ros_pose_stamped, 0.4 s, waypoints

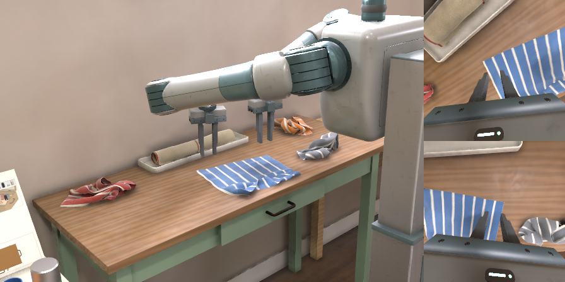R 586 -129 950, 2 0 -100, -21 -98 0, 34. L 636 115 950, 2 2 -100, -47 -88 -2, 34. Base. Camera -717 1181 1622, 73 -59 -34, -64 -77 -4
right_pose: {position: {x: 0.5859, y: -0.1294, z: 0.9499}, orientation: {x: 0.994, y: -0.106, z: 0.012, w: 0.000}}
right_gripper: {position: 0.0344}
left_pose: {position: {x: 0.6357, y: 0.1146, z: 0.9504}, orientation: {x: -0.971, y: 0.240, z: -0.008, w: 0.011}}
left_gripper: {position: 0.0344}
base: {forward: 0.0000, left: 0.0000, turn_left: 0.000}

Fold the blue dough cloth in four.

right_pose: {position: {x: 0.6057, y: -0.1323, z: 0.9366}, orientation: {x: 0.993, y: -0.115, z: 0.000, w: -0.001}}
right_gripper: {position: 0.0314}
left_pose: {position: {x: 0.6635, y: 0.1099, z: 0.9369}, orientation: {x: -0.993, y: 0.118, z: -0.001, w: 0.000}}
left_gripper: {position: 0.0306}
